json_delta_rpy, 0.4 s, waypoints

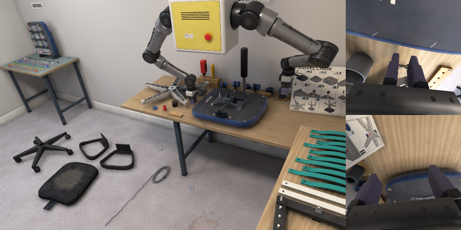R 337 -357 829, -1 0 -100, -100 -2 1, 90. L 195 250 700, 0 0 -100, -100 -5 0, 20. Base. Camera -1225 -672 1640, 67 53 -52, 55 -82 -14

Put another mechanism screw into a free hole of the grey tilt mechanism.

{"right": {"position": {"x": 0.0, "y": -0.2, "z": -0.1}}, "left": {"position": {"x": 51.6, "y": -53.4, "z": 53.5}, "rotation": {"roll": -0.5, "pitch": 1.4, "yaw": 4.5}, "grip": 0.14}, "base": {"forward": -0.1, "left": 0.2, "turn_left": 0.0}}
